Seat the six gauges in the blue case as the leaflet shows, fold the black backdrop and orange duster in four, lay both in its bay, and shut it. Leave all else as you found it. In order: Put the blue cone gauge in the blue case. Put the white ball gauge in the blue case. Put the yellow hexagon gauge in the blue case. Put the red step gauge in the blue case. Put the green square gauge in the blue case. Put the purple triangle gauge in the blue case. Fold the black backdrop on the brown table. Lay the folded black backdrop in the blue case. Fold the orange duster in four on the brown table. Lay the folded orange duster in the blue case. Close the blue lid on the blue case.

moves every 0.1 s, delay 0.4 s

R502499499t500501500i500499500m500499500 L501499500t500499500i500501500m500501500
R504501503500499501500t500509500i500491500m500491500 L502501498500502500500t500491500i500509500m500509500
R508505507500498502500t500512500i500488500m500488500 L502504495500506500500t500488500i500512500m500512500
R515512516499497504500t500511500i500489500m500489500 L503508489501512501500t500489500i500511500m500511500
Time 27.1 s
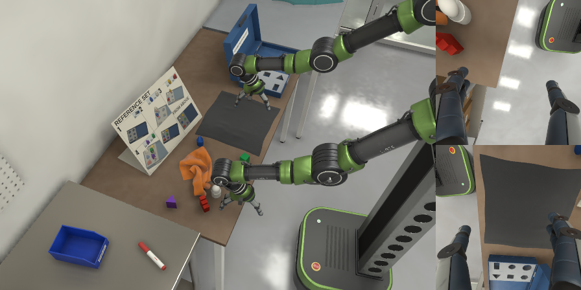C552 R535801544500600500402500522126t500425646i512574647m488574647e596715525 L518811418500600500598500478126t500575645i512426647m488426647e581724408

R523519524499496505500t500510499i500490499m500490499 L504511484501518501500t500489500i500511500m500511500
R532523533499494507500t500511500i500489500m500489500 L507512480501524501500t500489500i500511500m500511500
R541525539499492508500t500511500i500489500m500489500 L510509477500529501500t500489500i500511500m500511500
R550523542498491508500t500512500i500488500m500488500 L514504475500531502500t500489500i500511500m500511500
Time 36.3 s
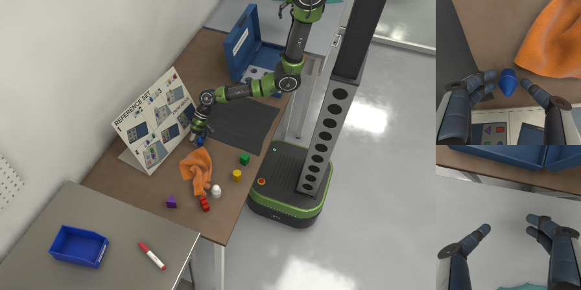C552 R597807731476597495404477515060t500461645i512538646m488538646e608741652 L475834521500600500432500426040t500529646i512472646m488472646e566743529

Lt500495500i500504500m500504500
Lt500495500i500504500m500504500
Lt500500499i500504500m500499500
Lt500496498i500502499m500502499
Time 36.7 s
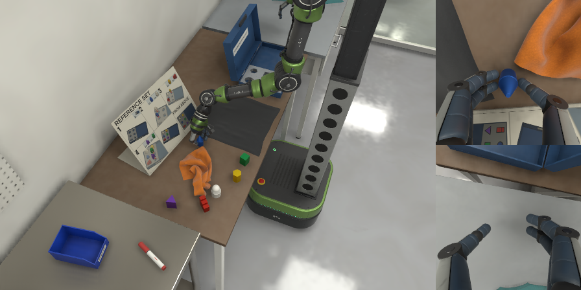C552 R597807731476597495404477515060t500461645i512538646m488538646e608741652 L475834521500600500432500426029t500523646i512477646m488477646e566743529

Lt500487495i500507497m500509497
Lt500480492i500512495m500515495
Lt500485495i500510497m500513496
Lt500487495
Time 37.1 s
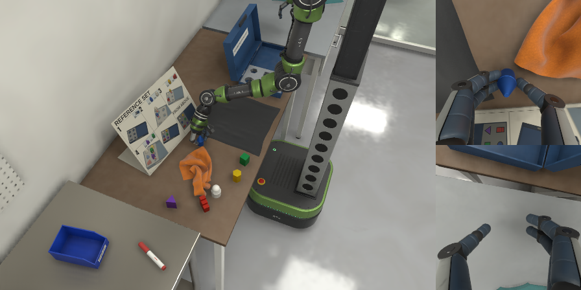C552 R597807731476597495404477515060t500461645i512538646m488538646e608741652 L475834521500600500432500426025t500521645i512480647m488478646e566743529

hold
hold
L500492499
L500483499
L500471500
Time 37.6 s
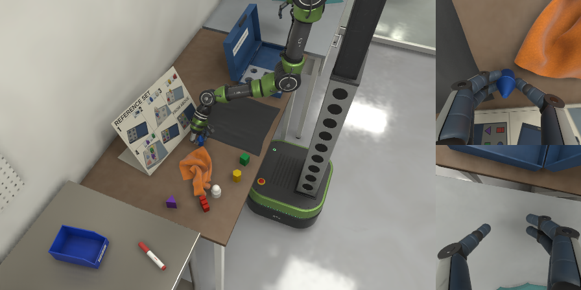C552 R597807731476597495404477515060t500461645i512538646m488538646e608741652 L475834521500600500432500426021t500518644i512481646m488478646e566743529

L502466501
L505472506t500485494i500512496m500515495
L512485513500501500500t500483493i500514495m500517494
L520494524500502500500t500481493i500515495m500518494
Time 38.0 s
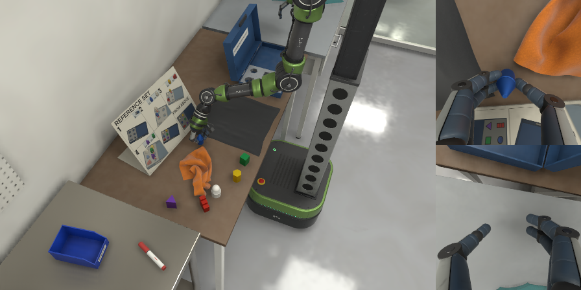C552 R597807731476597495404477515060t500461645i512538646m488538646e608741652 L475829521500600500432500426021t500518644i512481646m488478646e568743528

L527497535500503499500
L536497546500505499500
L542497553500506499500t500482492
L546496557501506499500
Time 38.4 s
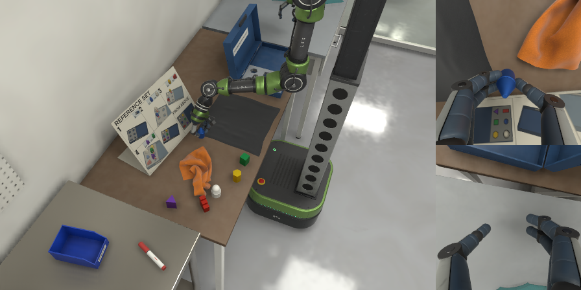C552 R597807731476597495404477515060t500461645i512538646m488538646e608741652 L477822524500600500432500427021t500518644i512481646m488478646e571743528

L547495559502507499500
L547495559502508498500
L547495559502508498500
L547496559503508497500
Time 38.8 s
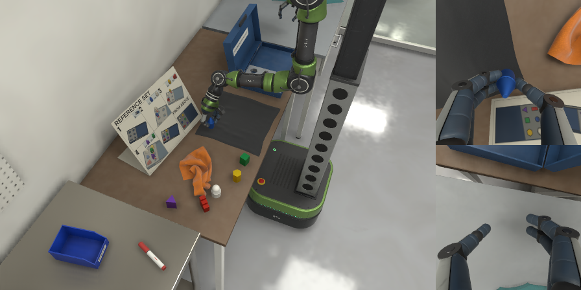C552 R597807731476597495404477515060t500461645i512538646m488538646e608741652 L491821543500600499427500431021t500517645i512481646m488478646e581742524

L547496559503508497500
L548496559503508498500
L548495560503508498500
L548495560502508498500
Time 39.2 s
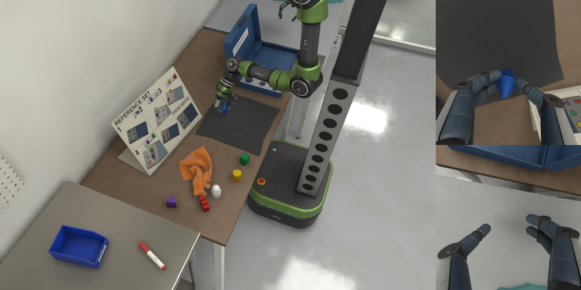C552 R597807731476597495404477515060t500461645i512538646m488538646e608741652 L507820564502600500421501439021t500517645i512481646m488478646e581742517

L548494559502508498500
L549495559502508499500
L550495558502507500500
L550496557501508500500
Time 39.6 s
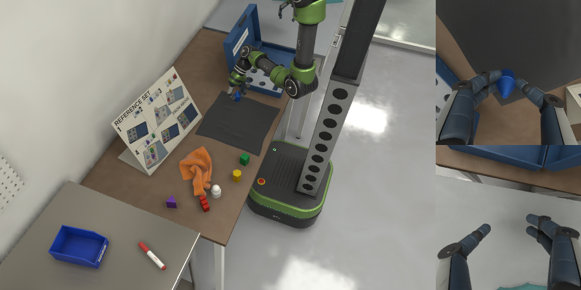C552 R597807731477597495404477515060t500461645i512538646m488538646e608741652 L523818584503600502416504446021t500517644i512481646m488478646e575743518

R501499498 L548497554501508500500
L541501547501507500500
L533505537501506500500
L521511523t500483493i500515494m500519493
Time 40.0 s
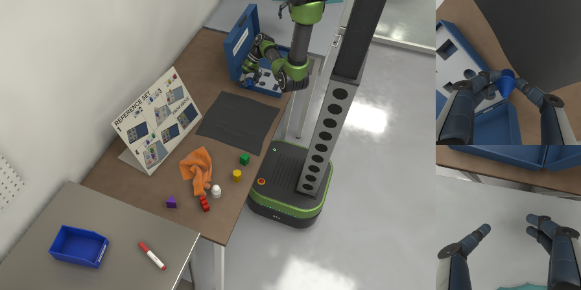C552 R597807731477597495404477515060t500461645i512538646m488538646e608741652 L540817605503600503411504454021t500517644i512481646m488478646e570743528

L511515511501502500500
L504512503
hold
L500501499
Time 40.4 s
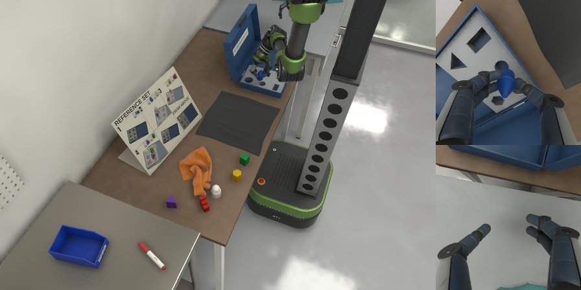C552 R597807731476597495404477515060t500461645i512538646m488538646e608741652 L552819619502600503408503461021t500517645i512481646m488478646e569743540

hold
hold
hold
hold
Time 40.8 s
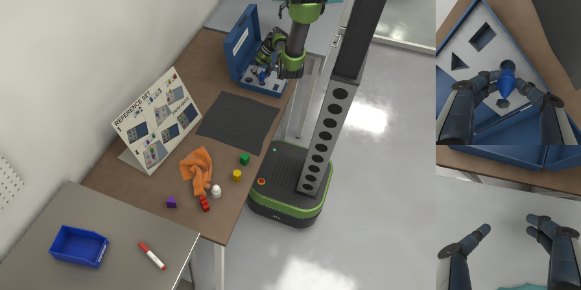C552 R597807731476597495404477515060t500461645i512538646m488538646e608741652 L553822620502600504408503462021t500517645i512481646m488478646e570742542

hold
L501499498
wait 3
L502501495
L503503492
L504503492
hold
L501499498
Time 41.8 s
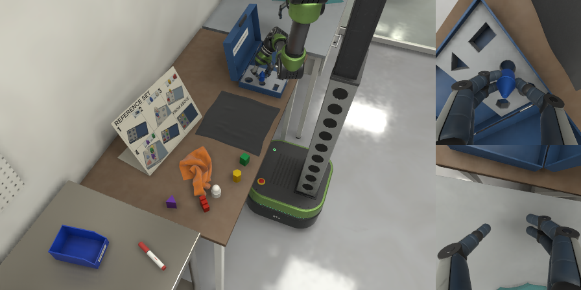C552 R597807731476597495404477515060t500461645i512538646m488538646e608741652 L553822620502600504408503462021t500517645i512481646m488478646e570742541

hold
hold
L501503499501500501500
L502507498
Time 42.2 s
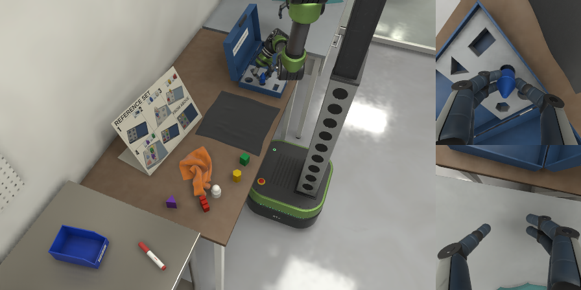C552 R597807731476597495404477515060t500461645i512538646m488538646e608741652 L554823618502600504408503462021t500517645i512481646m488478646e570743540

L502509498
L501509498
L501508499
L501508499
L501509499
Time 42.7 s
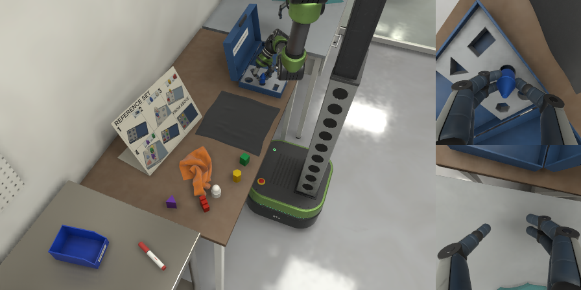C552 R597807731476597495404477515060t500461645i512538646m488538646e608741652 L554824618501600504408503462021t500517645i512481646m488478646e570743540

L500510499
hold
hold
hold
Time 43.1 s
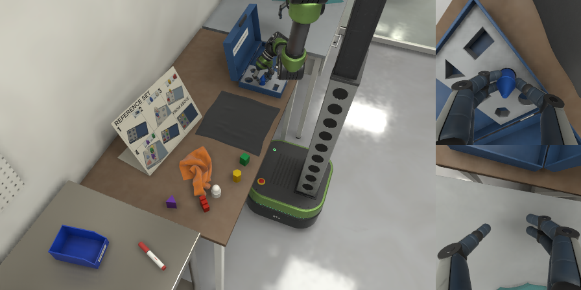C552 R597807731476597495404477515060t500461645i512538646m488538646e608741652 L554827618501600504408503462021t500517645i512481646m488478646e570742541

L501500499
hold
hold
Lt500487496i500512496m500515495
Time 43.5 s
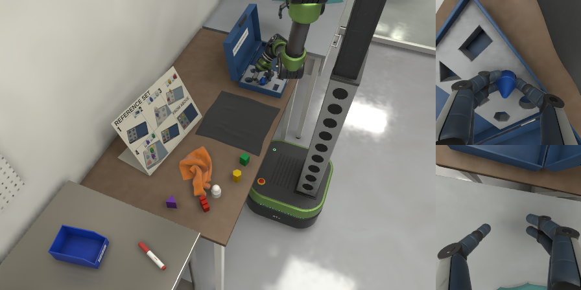C552 R597807731476597495404477515060t500461645i512538646m488538646e608741652 L554830618501600504408503462021t500518645i512481646m488478646e570742541

Lt500496499i500504499m500505499
Lt500501500i500499500m500499500
Lt500502499i500498500m500498500
Lt500502499i500497500m500497500
Lt500503500i500496500m500496500
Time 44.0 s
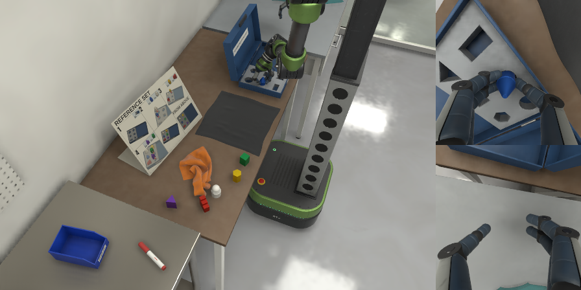C552 R597807731476597495404477515060t500461645i512538646m488538646e608741652 L554830618501600504408503462021t500518645i512481646m488479646e570742542

Lt500503500
Lt500504500m500499500
Lt500504500i500498500
Lt500503501
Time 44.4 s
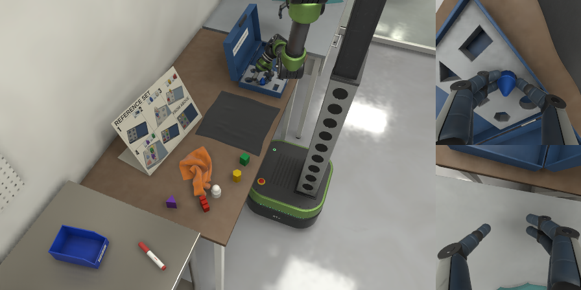C552 R597807731476597495404477515060t500461645i512538646m488538646e608741652 L554830618501600504408503462028t500521645i512478646m488475647e570742542

L500498498t500502501
L500492499
L500484499
L501473499
L500466497t500504500i500495501m500496500
L497469489500498498500t500511500i500488501m500489500
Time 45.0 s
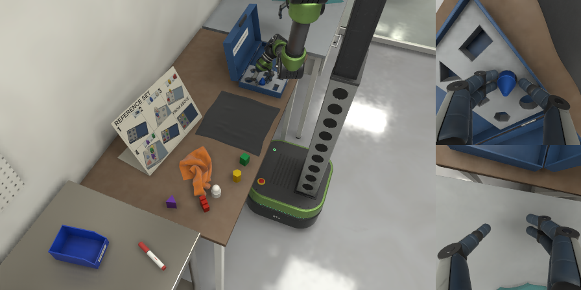C552 R597807731476597495404477515060t500461645i512538646m488538646e608741652 L554830618501600504408503462035t500527645i512475646m488474647e570742541

L492476478499496496500i500489500m500490500
L486480463498493494500
L481479452498491492500
L476478441497488491500
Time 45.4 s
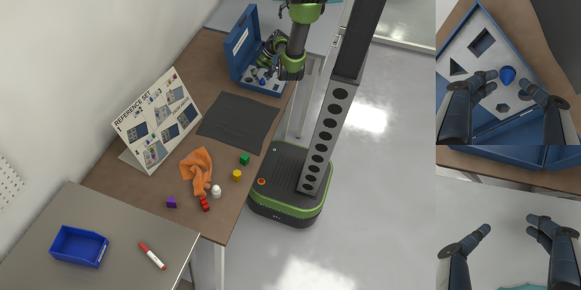C552 R597807731476597495404477515060t500461645i512538646m488538646e608741652 L554821618501600505408503462039t500529646i512472647m488472647e570743537

L473480435496487491500
L470485431495487493500
L468491430494487495500
L467498430494487496500
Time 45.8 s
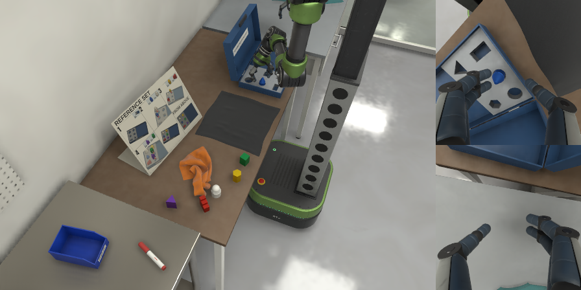C552 R597807731476597495404477515060t500461645i512538646m488538646e608741652 L549813605509600503412510454057t500537646i512463646m488464647e570743524

L466504431493487497500
L465508431493487499500
L465510431492487500500
L465510430492486500500
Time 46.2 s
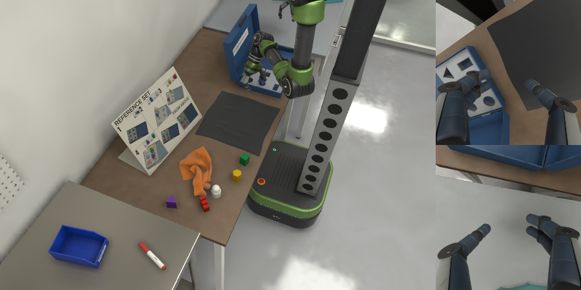C552 R597807731476597495404477515060t500461645i512538646m488538646e608741652 L540808585517599501420514442057t500538646i512463646m488464647e575742514

L465509430492486499500
L466507429492487500500
L466504429492488500500
L469501428493488501500
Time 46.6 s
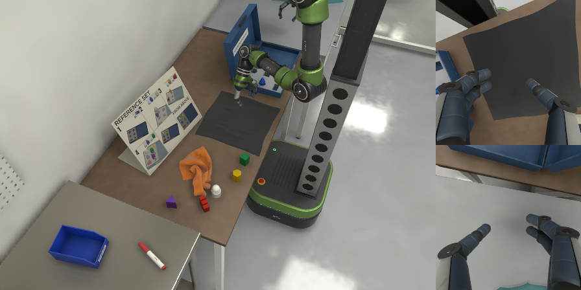C552 R597807731476597495404477515060t500461645i512538646m488538646e608741652 L527810558521598496432512427057t500538646i512463646m488463647e587740512

L470498427493488502500
L472496426494489503500
L474496425495490504500
L476497424496491506500
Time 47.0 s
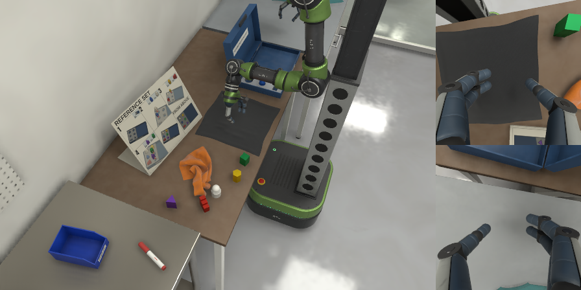C552 R597807731476597495404477515060t500461645i512538646m488538646e608741652 L515812534524597492445507417057t500538646i512463646m488463647e590741521

L478500423497491507500
L480503423499492508500
L482506422500492509500
L484509422501492511500
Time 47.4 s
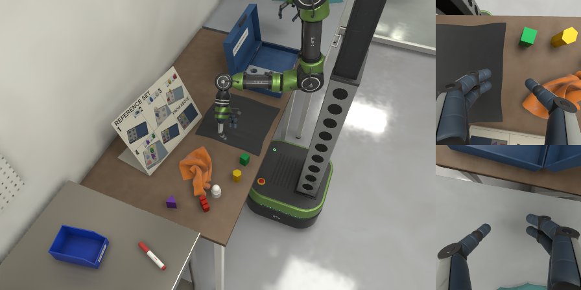C552 R597807731476597495404477515060t500461645i512538646m488538646e608741652 L506811508523597491457501410057t500538646i512463646m488463647e585742529

L486512423502492511500
L489514429503492510500
L492513438504493509500
L494511452503495507500
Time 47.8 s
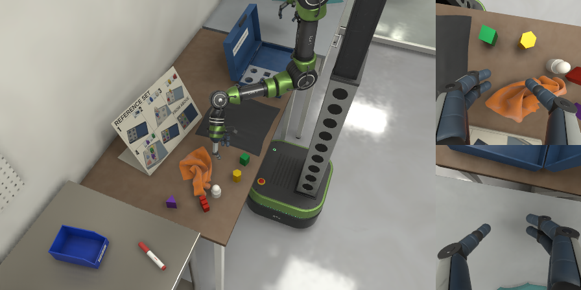C552 R597807731476597495404477515060t500461645i512538646m488538646e608741652 L499813482515599493467498406057t500538646i512463646m488463647e576743531

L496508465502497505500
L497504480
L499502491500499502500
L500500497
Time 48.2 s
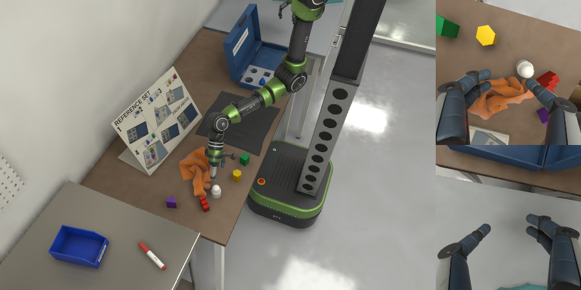C552 R597807731476597495404477515060t500461645i512538646m488538646e608741652 L495817459504600499476500403057t500538646i512463646m488463647e565743525

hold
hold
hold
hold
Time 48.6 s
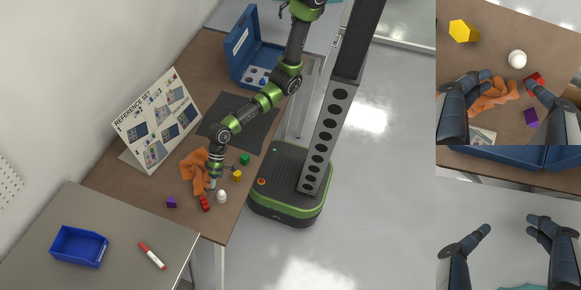C552 R597807731476597495404477515060t500461645i512538646m488538646e608741652 L494819452500600500478500402057t500538646i512463646m488463647e563743523

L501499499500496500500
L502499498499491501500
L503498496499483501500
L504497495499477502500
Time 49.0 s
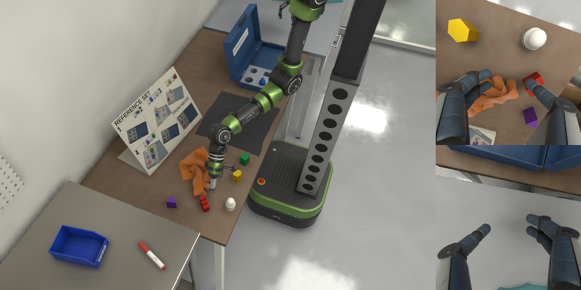C552 R597807731476597495404477515060t500461645i512538646m488538646e608741652 L494819452500600500478500402057t500538646i512463646m488463647e563743523

L505496494499471502500
L506496494498468503500
L506496494498466503500
L505496494498466503500
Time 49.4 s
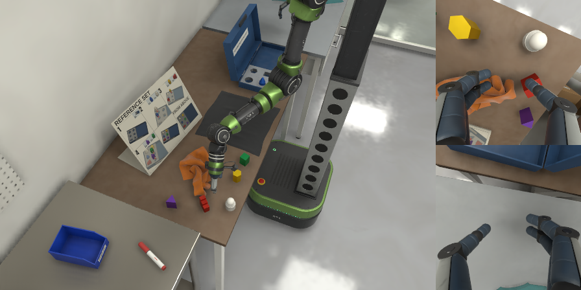C552 R597807731476597495404477515060t500461645i512538646m488538646e608741652 L495818452499600499491499400057t500538646i512463646m488463647e562743522

L505497495499466503500
L505497496499466504500
L504497496498466504500
L504498496498466504500
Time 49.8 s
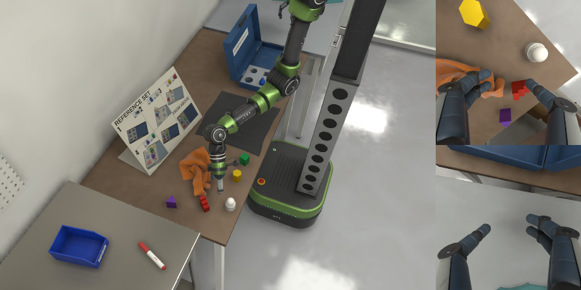C552 R597807731476597495404477515060t500461645i512538646m488538646e608741652 L496817450496600496529498404057t500538646i512463646m488463647e559742520

L503498497498466504500
L503498497499466505500
L503499498499466505500
L503499497499466506500
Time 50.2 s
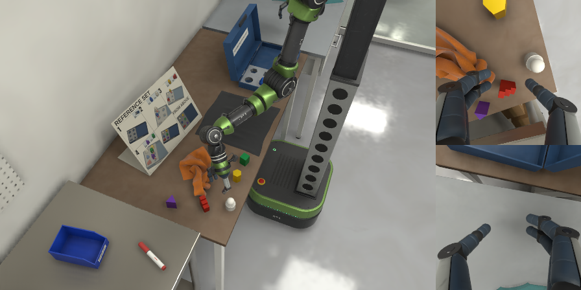C552 R597807731476597495404477515060t500461645i512538646m488538646e608741652 L498816448494599492565498424057t500538646i512463646m488463647e556742517

L503499498499466506500
L503500498499466507500
L503500498499466507500
L503500498500466507500
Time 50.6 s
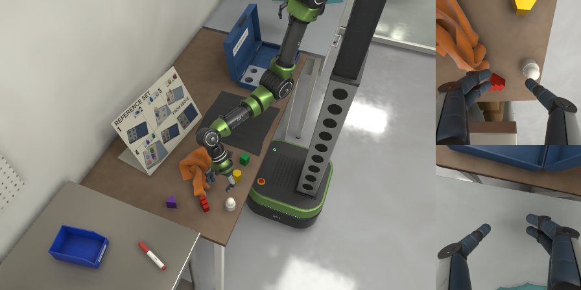C552 R597807731476597495404477515060t500461645i512538646m488538646e608741652 L498816447492599487590502457057t500538646i512463646m488463647e552741514

L503500499501467508500
L503500499501467508500
L503500498501467508500
L503500498502467508500
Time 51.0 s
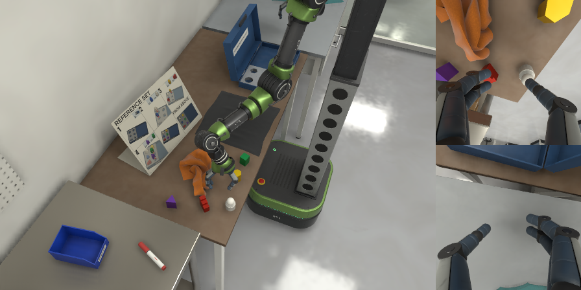C552 R597807731476597495404477515060t500461645i512538646m488538646e608741652 L499816447490598482599510496057t500538646i512463646m488463647e551740512

L503501498503467509500
L503501498503467509500
L503501498504466508500
L503500498504466508500
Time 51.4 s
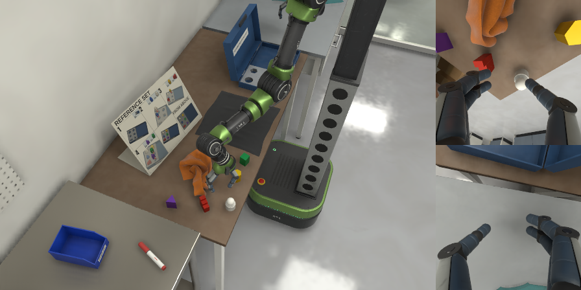C552 R597807731476597495404477515060t500461645i512538646m488538646e608741652 L500816446489597478592519535057t500538646i512463646m488463647e551739510

L503500498505466508500
L503500498505467507500
L503500498505467507500
L502500498506467506500
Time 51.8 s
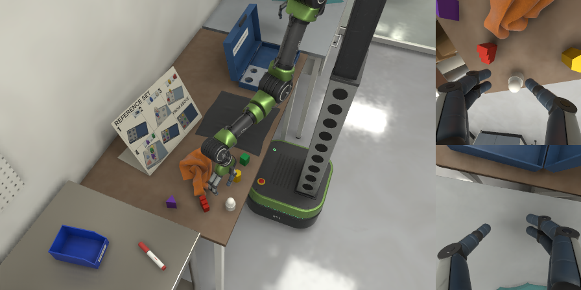C552 R597807731476597495404477515060t500461645i512538646m488538646e608741652 L500816446488597477568525569057t500538646i512463646m488463647e552739508

L502500498506467506500
L502500498506466505500
L502500499505466504500
L502499499505466504500
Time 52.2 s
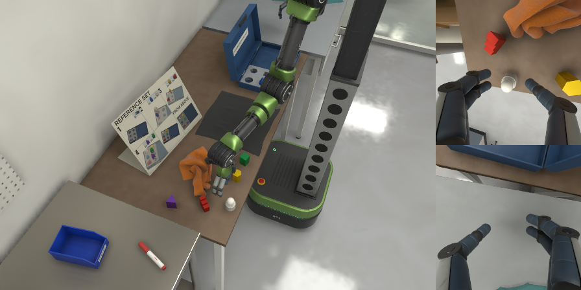C552 R597807731476597495404477515060t500461645i512538646m488538646e608741652 L501817445489597477537525589057t500538646i512463646m488463647e553739507

L501499499505466504500
L501499499505466504500
L501500499505466503500
L501500499505466502500
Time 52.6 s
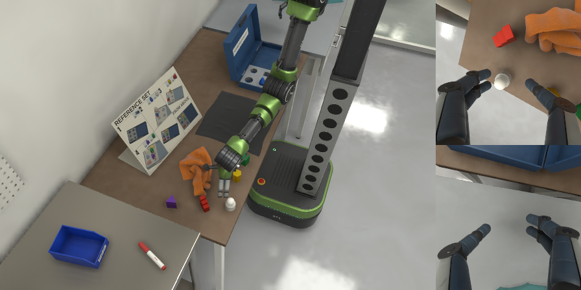C552 R597807731476597495404477515060t500461645i512538646m488538646e608741652 L501817445492598480497520598057t500538646i512463646m488463647e555740507

L501500499505466502500
L501500498504466502500
L501500498504466502500
L502500499503466502500
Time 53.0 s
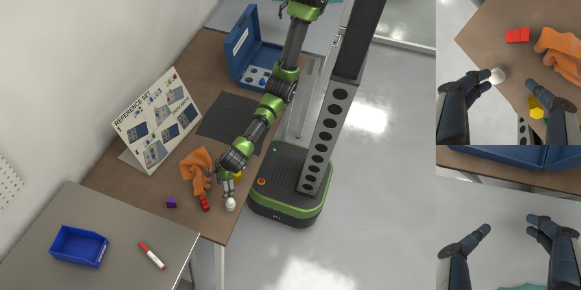C552 R597807731476597495404477515060t500461645i512538646m488538646e608741652 L502817444497599484452512587057t500538646i512463646m488463647e557740509

L502500499503466502500
L502500499502466502500
L502501498502466502500
L503502498502466502500
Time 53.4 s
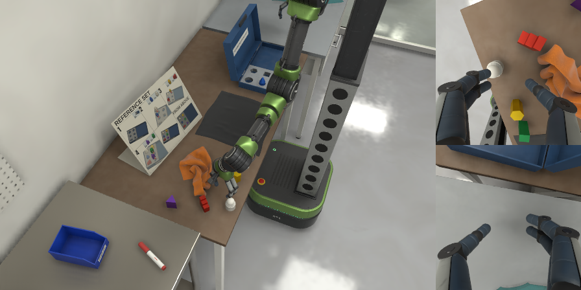C552 R597807731476597495404477515060t500461645i512538646m488538646e608741652 L502817444500599489421507561057t500538646i512463646m488463647e560741511

L503502497502466502500
L504502498502466502500
L504501497502466502500
L505502497502466502500
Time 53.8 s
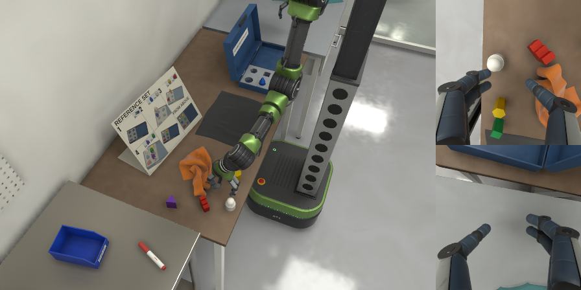C552 R597807731476597495404477515060t500461645i512538646m488538646e608741652 L502817444502600493403504524057t500538646i512463646m488463647e562742516

L504502497502468502500
L504502497502470502500
L504502498501476502500
L503501498501483502500
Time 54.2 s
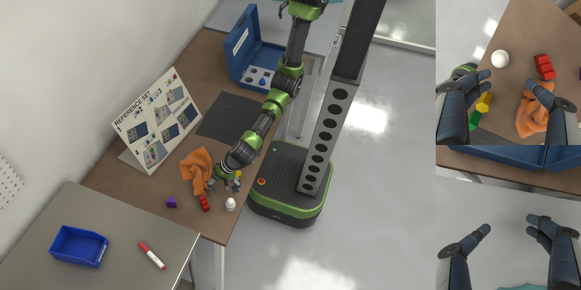C552 R597807731476597495404477515060t500461645i512538646m488538646e608741652 L503818443502600497401502483057t500538646i512463646m488463647e564743519

L502500498500491501500
L501500499500496500500
hold
hold
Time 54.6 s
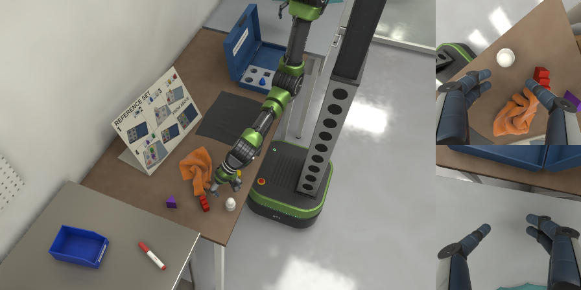C552 R597807731476597495404477515060t500461645i512538646m488538646e608741652 L505819442501600500413500451057t500538646i512463646m488463647e565743521

hold
hold
hold
hold
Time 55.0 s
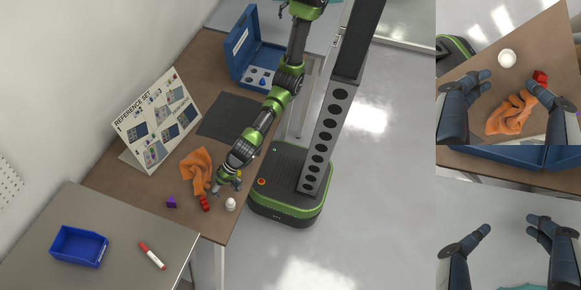C552 R597807731476597495404477515060t500461645i512538646m488538646e608741652 L505819442500600500416500446057t500538646i512463646m488463647e565743522

hold
L501500500
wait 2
L506499496
L511498492
L513499488
L513500486
L509501489
hold
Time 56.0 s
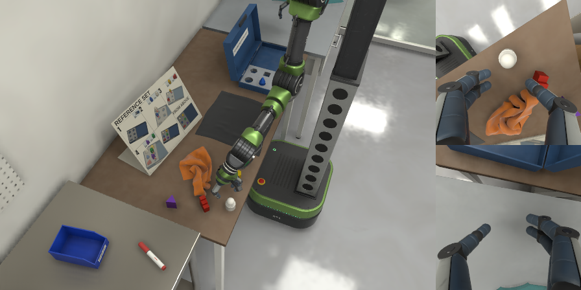C552 R597807731476597495404477515060t500461645i512538646m488538646e608741652 L506819442500600500415500447057t500538646i512463646m488463647e565743522

hold
hold
L501505500t500498500i500503500m500503500
L501512499t500495500
